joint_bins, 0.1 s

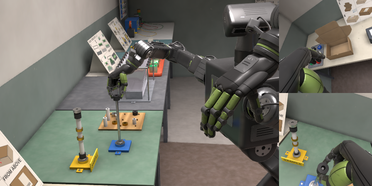R joints 121 89 -101 132 74 -76 82, 409 -326 245, 18 34 -93, 87 -49 -1, 11, tips 15 29 124, 16 65 125, 6 45 62, -10 42 56, -22 41 51. L joints 26 116 14 93 115 -90 9, 326 461 457, 0 0 -100, -100 0 0, 96, tips 15 12 123, 21 -106 124, 4 -106 125, -13 -107 122, -28 -104 102. Torso joints 355. Base. Camera 657 1010 757, -24 -91 -35, -96 27 -5

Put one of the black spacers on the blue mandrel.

121 130 124 131 119 135 131 0 128 128 128 128 128 128 128 128 128 128 128 128 128 128 128 128 128 128 128 128 128 128 255 128 128 128 128 128 128 128 128 128 128 128 128 128 128 128 128 128 128 128
